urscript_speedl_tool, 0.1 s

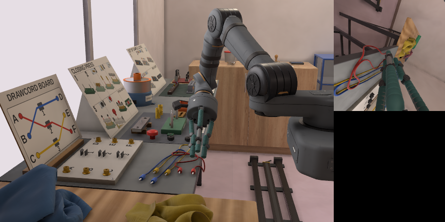R 94 409 1089, -13 59 -79, 81 -40 -43, 24. Base. Camera 457, 0 25 97, 100 0 0

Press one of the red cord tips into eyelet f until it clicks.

speedl(in_tool([-0.037, -0.009, 0.095, 0.00, 0.00, 0.00]), a=5)
rq_move(206)
set_base([0.000, 0.000, 0.00])
